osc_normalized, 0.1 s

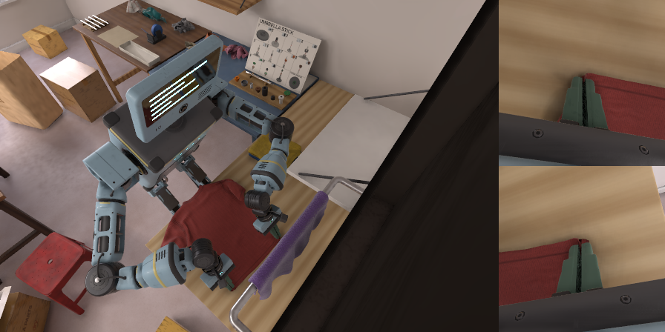R 570 -255 797, 44 -1 -90, -9 -100 -3, 2. L 596 5 798, 45 1 -89, -8 -100 -5, 2. Base. Camera 798 -365 1854, -38 44 -81, 79 62 -4

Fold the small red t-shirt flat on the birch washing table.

[0.039, 0.025, 0.011, -0.007, -0.006, 0.018, 1.00, 0.024, 0.032, 0.011, -0.007, 0.001, 0.010, 0.98, 0.000, 0.000, 0.000]
